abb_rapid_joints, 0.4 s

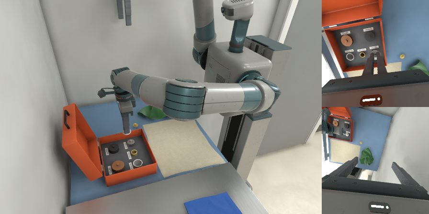R joints 166 -17 146 82 22 95 146, 503 -278 514, 0 0 -100, 9 -100 0, 128. L joints 110 21 -108 100 -74 76 -105, 584 50 119, 1 0 -100, 1 -100 0, 11. Torso joints 656. Base. Camera 673 789 749, -26 -78 -57, -95 31 2
T_ROB_R: MoveAbsJ [165.6,-17.3,146.4,81.8,22.4,94.7,146.2], vmax, fine, tool0;
T_ROB_R: g_MoveTo 128.0;
T_ROB_L: MoveAbsJ [109.8,20.5,-108.3,100.3,-73.9,76.0,-104.7], vmax, fine, tool0;
T_ROB_L: g_MoveTo 10.7;
Set_torso [655.6];
Set_base [0.0,0.0,0.0];

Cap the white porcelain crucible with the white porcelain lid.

T_ROB_L: MoveAbsJ [111.1,33.9,-111.1,108.6,-76.2,76.2,-109.8], vmax, fine, tool0;
T_ROB_L: g_MoveTo 8.3;
Set_base [0.1,0.0,0.0];
